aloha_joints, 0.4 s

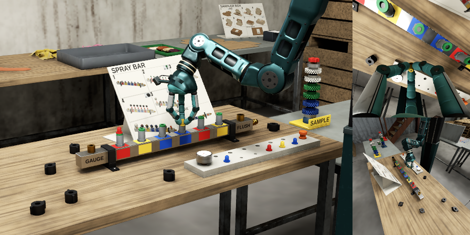R joints -6 13 100 36 -94 123, 464 104 133, -1 0 -100, -31 -95 1, 8, tips 0 -13 151, 10 6 152, -11 6 152. Torso joints 823. Base. Camera -575 1468 647, 59 -76 -28, -79 -62 0
[-0.104, 0.229, 1.748, 0.626, -1.640, 2.147, 0.06, 0.000, -0.013, 0.151, 0.010, 0.006, 0.152, -0.011, 0.006, 0.152, 0.823, 0.000, 0.000, 0.000]

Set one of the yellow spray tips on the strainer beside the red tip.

[-0.208, 0.480, 1.379, 0.594, -1.482, 2.156, 0.00, 0.000, -0.006, 0.148, 0.000, 0.001, 0.146, -0.002, 0.001, 0.147, 0.823, 0.000, 0.000, 0.000]
